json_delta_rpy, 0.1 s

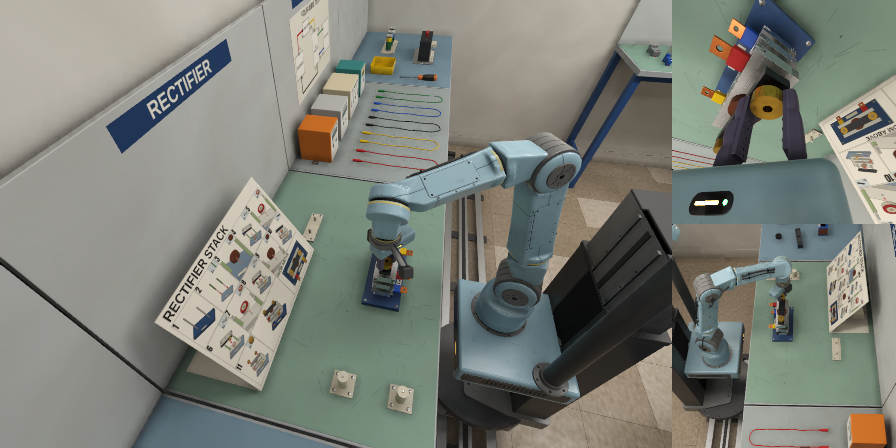R 438 146 1035, 0 0 -100, 66 76 0, 29. Base. Camera 414 634 1684, 18 -66 -73, -97 -24 -3

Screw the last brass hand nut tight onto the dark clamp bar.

{"arm": {"position": {"x": 2.1, "y": -3.0, "z": 0.0}, "rotation": {"roll": 0.0, "pitch": 0.0, "yaw": -11.1}, "grip": 0.00}}
